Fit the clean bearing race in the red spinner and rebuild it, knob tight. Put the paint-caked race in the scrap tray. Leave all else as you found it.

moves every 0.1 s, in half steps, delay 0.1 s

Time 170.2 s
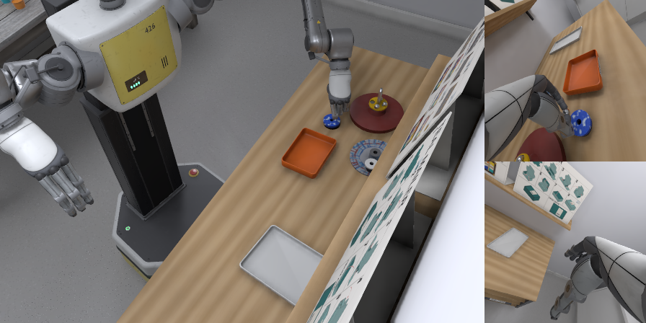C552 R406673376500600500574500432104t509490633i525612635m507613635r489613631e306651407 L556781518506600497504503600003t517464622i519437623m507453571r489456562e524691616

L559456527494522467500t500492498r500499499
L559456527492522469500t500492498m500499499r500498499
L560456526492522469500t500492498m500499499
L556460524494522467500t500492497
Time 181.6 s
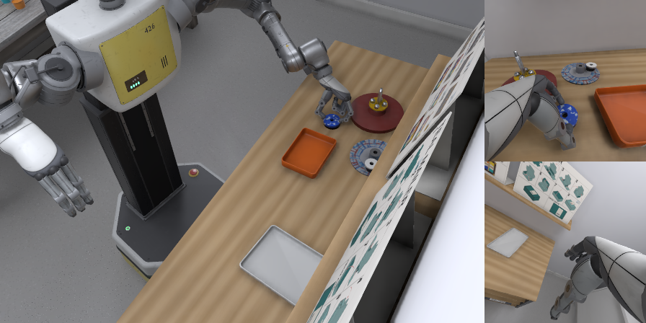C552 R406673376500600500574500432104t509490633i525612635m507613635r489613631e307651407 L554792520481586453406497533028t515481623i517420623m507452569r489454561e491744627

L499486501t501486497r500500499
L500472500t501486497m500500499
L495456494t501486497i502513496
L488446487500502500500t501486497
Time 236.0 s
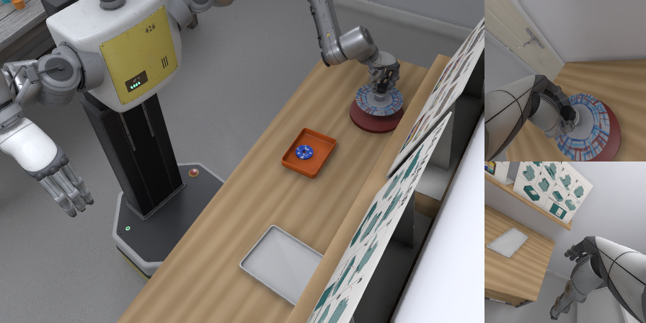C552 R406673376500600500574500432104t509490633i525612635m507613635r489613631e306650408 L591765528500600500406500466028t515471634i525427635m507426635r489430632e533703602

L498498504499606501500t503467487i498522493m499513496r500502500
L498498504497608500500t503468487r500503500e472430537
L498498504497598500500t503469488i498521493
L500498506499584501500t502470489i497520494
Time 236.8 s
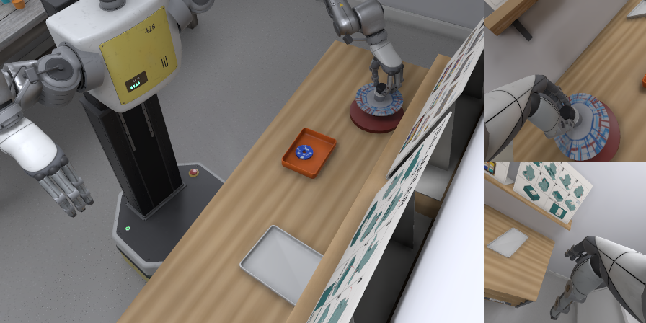C552 R406673376500600500574500432104t509490633i525612635m507613635r489613631e307651407 L591765528500600500439500579026t515470634i525428635m506427635r489433632e526682613

L503500503501572501500t501477492i498517495
L503498503501590501500t500478493i498516495m500510497
L501498501500604503500t500478493
L501498501499608501500t500479493m500509497
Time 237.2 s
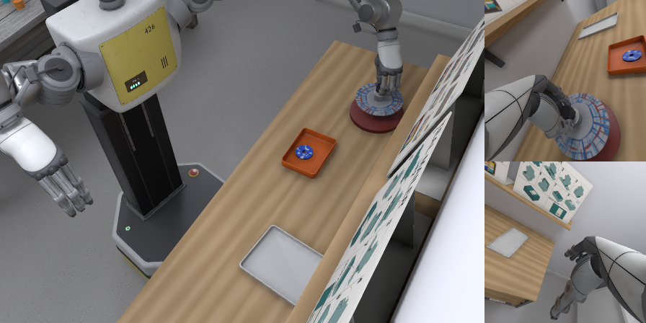C552 R406673376500600500574500432104t509490633i525612635m507613635r489613631e307651407 L591765529500600500485500599026t515469633i525427636m506427635r489433632e530688608

L501498501500606500500t500479493i498515496
L500498500501602501500t500479493
L501498499501582501500t500478493i498516495
L500498500503544500500t500478493m500510497
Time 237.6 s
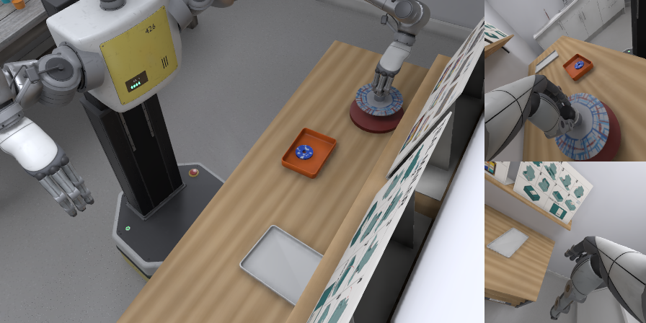C552 R406673376500600500574500432104t509490633i525612635m507613635r489613631e307651407 L592765529500600499558501581027t515470633i525427636m506427636r489433632e539701590

Lt500477493
Lt500477492
Lt500477492
L500498500500496500500t500487497i499509498m500505499
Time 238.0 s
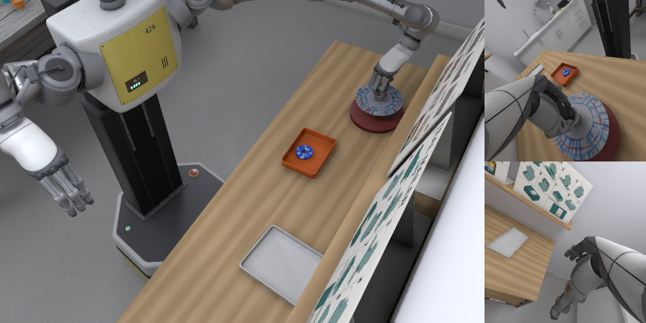C552 R406673376500600500574500432104t509490633i525612635m507613635r489613631e306651407 L592765529500600500578500562027t515470634i525428635m506427636r489433632e541702584

L500498500500488500500t500499500i500501500m500501500
L499498501500472500500t500501500i500499500m500499500r500499500
L499498501500444500500
L499498501500418500500t500500499i500499500m500499500r500498500e468470583
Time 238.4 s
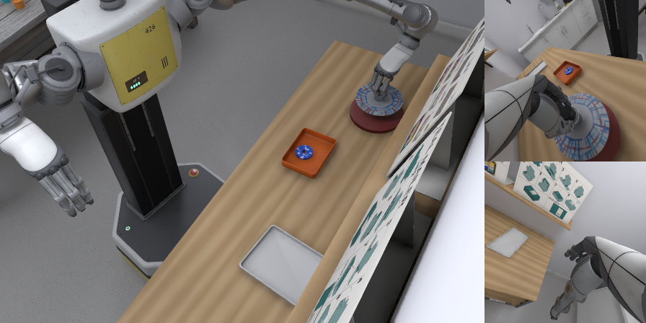C552 R406673376500600500574500432104t509490633i525612635m507613635r489613631e306651407 L592765529499600500575501567029t515471634i525427636m506426636r489433632e540702587

Re503500497 L497498503500400500500t500501500m500499500r500498500
L497498503499396499500t499504500i499496500m500496500r500495500
L497496503499398499500t499505500i499496499m500495499r500492500
L497498503499404499500t499504500i499496499m500497499r500491500
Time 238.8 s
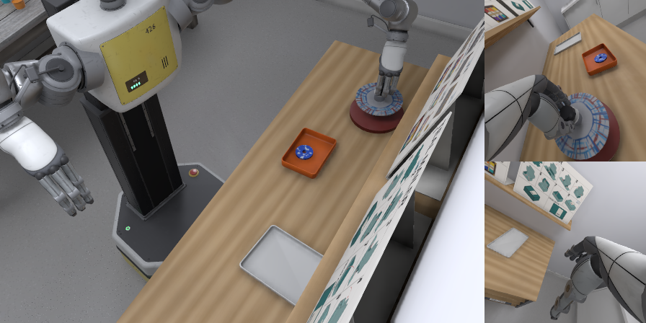C552 R406673376500600500574500432104t509490633i525612635m507613635r489613631e306650408 L592765529499600501514499599033t515473634i525424636m506424636r489430632e532693604

L497498500497416497500i500499500m500500499
L496498498497428497500
L494498497497432500500m500501500
L494498497497428500500i500501500
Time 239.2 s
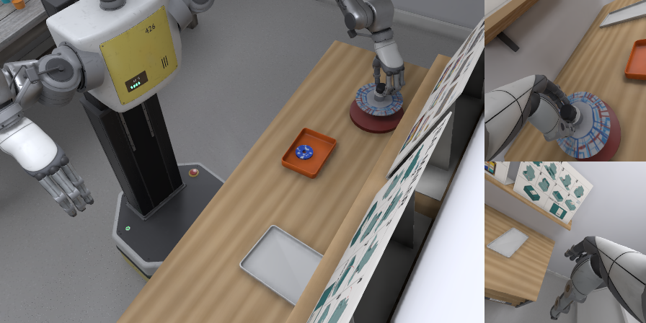C552 R406673376500600500574500432104t509490633i525612635m507613635r489613631e307651407 L592765529500600501454499589040t514477634i525421636m506421635r489421632e527683612

L494498497497426497500
L496498498499422496500
L497498497499408499500
L500498497499398499500
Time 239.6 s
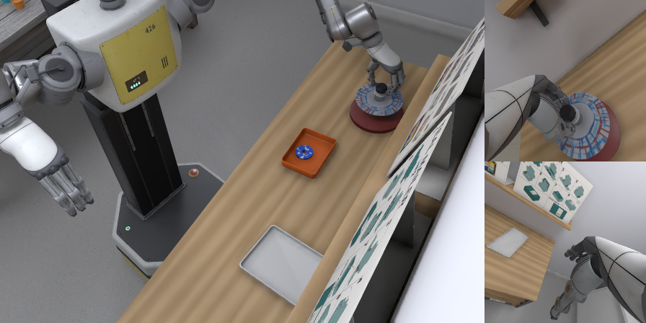C552 R406673376500600500574500432104t509490633i525612635m507613635r489613631e307651408 L591765529500600500415500552040t514477634i525422636m506421635r489421632e525686614

L499498499501392499500
L499498499501392499500
L497498497503394500500
L497498497503404500500
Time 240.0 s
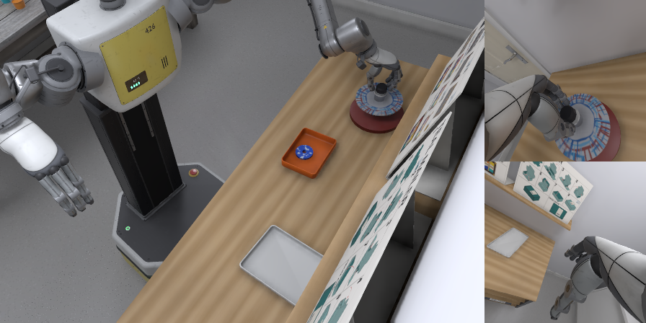C552 R406673376500600500574500432104t509490633i525612635m507613635r489613631e307651407 L591765528501600499402500479040t514477634i525422636m506421635r489421632e531700606

L496498498503442500500
L496498501503478503500
L497498503
hold
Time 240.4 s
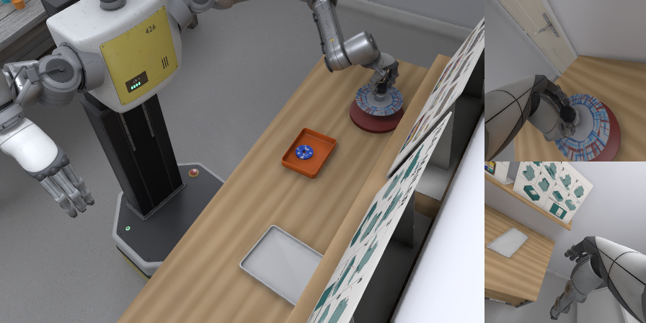C552 R406673376500600500574500432104t509490633i525612635m507613635r489613631e306650408 L591765528501600500422500438040t514477634i525422636m506421635r489421632e535709595

Lt500499501i500503500m500501501r500503500
L499500501500502500500t501496501i500505500m500505501r500506500
L499500501500506500500t501492500i500505500m500508500
L499498501500516500500t501495500i500505500m500506500r500506500
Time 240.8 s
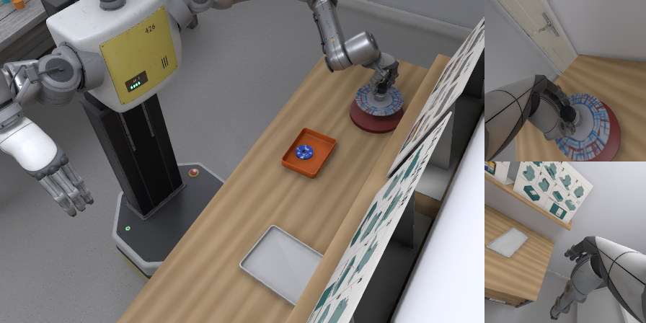C552 R406673376500600500574500432104t509490633i525612635m507613635r489613631e306651408 L591765528500600500421500438037t514476634i525424636m506423636r489423632e536709594

L497498500500530500500t501495500i500501500m500506500r500505500
L496498501499554499500t500493499i500505499m500503499r500505500
L497498503499576499500t502479494i499513496m500507497e476450559
L497498503500594500500t503468488i498520494m500510495
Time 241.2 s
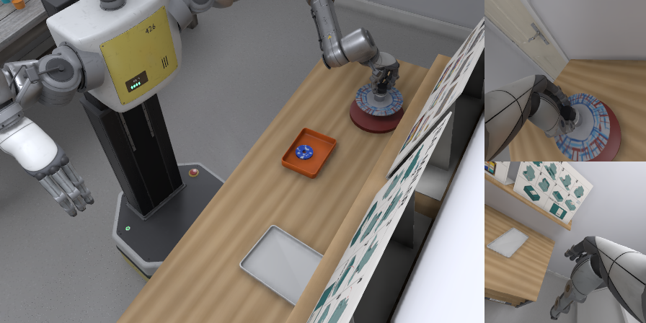C552 R406673376500600500574500432104t509490633i525612635m507613635r489613631e306650408 L591765528500600500410500457029t515472635i525426636m506427637r489430632e533705600

L497498503499604501500t503470489i498518494
L499498501497608500500t503471489i498519494m500511496r500502500
L499498501497604500500t502473490
L499498501499592501500t502473491e487442515
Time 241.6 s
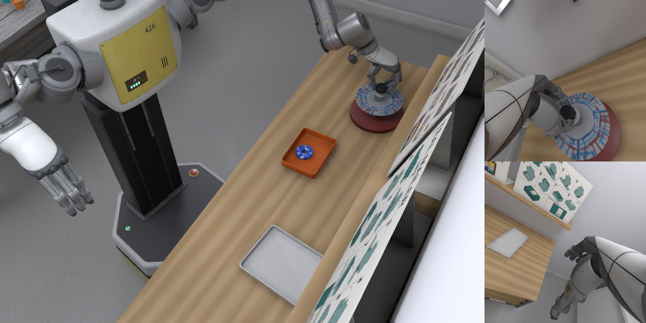C552 R406673376500600500574500432104t509490633i525612635m507613635r489613631e306650408 L591765528500600501404500528026t515469634i525427635m506428635r489432632e527692613

L499498501499580501500t502475491i498518495
L499498501499572501500t502475492m500510497
L500498503499568501500t502476492i498517495
L500498503500566500500t502477492i499516495m500509497
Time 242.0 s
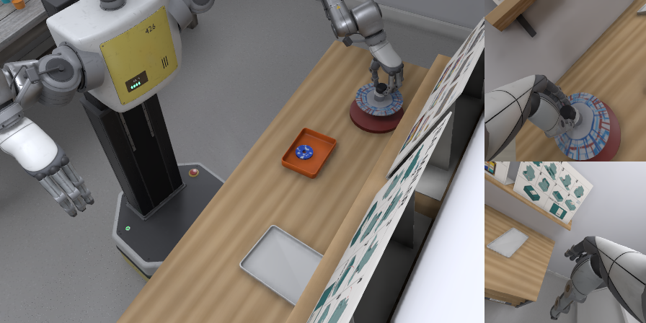C552 R406673376500600500574500432104t509490633i525612635m507613635r489613631e307651407 L591765529500600500433500574026t515469634i525427635m506428635r489434632e526683614

L500498503500568500500t501478493i499516496
L501498501501582501500t501479493e525554468
L499498501501600501500t501479493i498515496
L499498501499608501500t501479493m500508497
